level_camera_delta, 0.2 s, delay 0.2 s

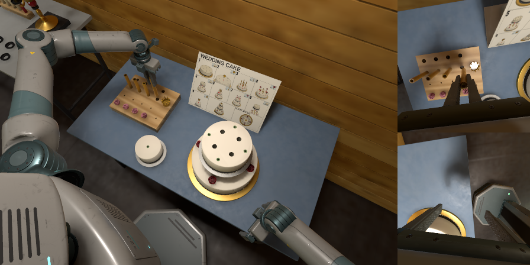R 181 964 95, -10 99 10, -69 0 -72, 128. L -261 916 733, 1 100 0, 88 -1 -48, 17. Base. Camera 1116, -3 90 44, 100 3 0

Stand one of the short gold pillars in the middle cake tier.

R500500500 L555422436499500501492 B500500500
